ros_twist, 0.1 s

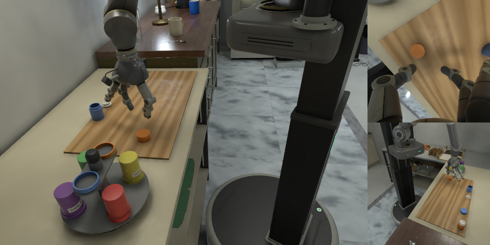R 397 313 103, 1 0 -100, 100 -8 1, 60, tips 0 -43 176, 30 125 157, 0 41 178, -30 125 157. Base. Camera -182 800 533, 52 -64 -56, -81 -58 -8

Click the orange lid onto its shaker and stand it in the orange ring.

twist: {linear: {x: -0.094, y: 0.081, z: -0.071}, angular: {x: 0.00, y: 0.00, z: 0.00}}
gripper: {position: 0.060}
thumb: {thumb_x: 0.000, thumb_y: 0.000, thumb_z: 0.000}
index: {index_x: 0.000, index_y: 0.000, index_z: 0.000}
middle: {middle_x: 0.000, middle_y: 0.000, middle_z: 0.000}
ring: {ring_x: 0.000, ring_y: 0.000, ring_z: 0.000}
cmd_vel: {linear: {x: 0.000, y: 0.000}, angular: {z: 0.00}}
